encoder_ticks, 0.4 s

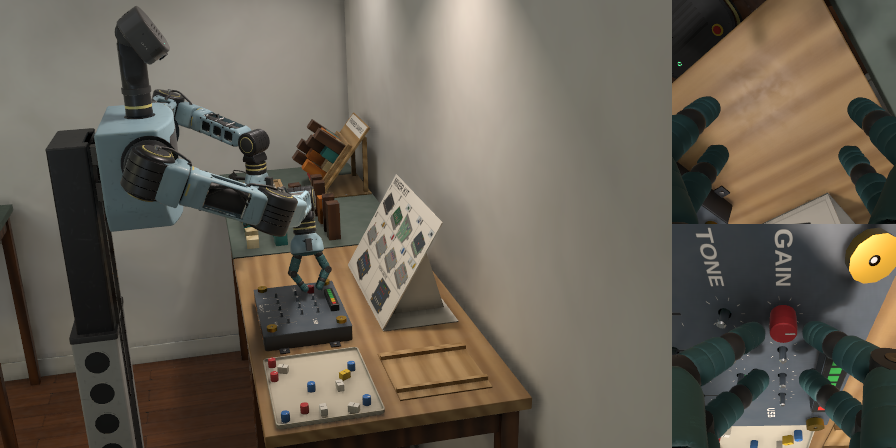R joints 65 -1 -95 72 -118 96 -105, 423 8 70, 2 -31 -95, 100 2 2, 23, tips 18 -19 131, 19 20 131, -19 18 131, -19 -18 131. L joints 86 91 -106 132 77 -75 -84, 329 333 156, 0 0 -100, 60 80 0, 80, tips 19 48 131, 19 -48 131, -19 -47 131, -19 47 131. Torso joints 831. Base. Camera 181 -1826 902, 16 93 -34, 98 -18 -4
2789,2041,971,2863,702,3137,853,23,18,-19,131,19,20,131,-19,18,131,-19,-18,131,3029,3083,845,3550,2919,1191,1094,80,19,48,131,19,-48,131,-19,-47,131,-19,47,131,831,0,0,2048

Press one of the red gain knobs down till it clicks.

2796,2047,989,2888,703,3163,858,15,18,-15,131,19,15,131,-19,15,131,-19,-14,131,3027,3082,843,3549,2917,1193,1095,80,19,48,131,19,-48,131,-19,-48,131,-19,48,131,832,0,0,2048
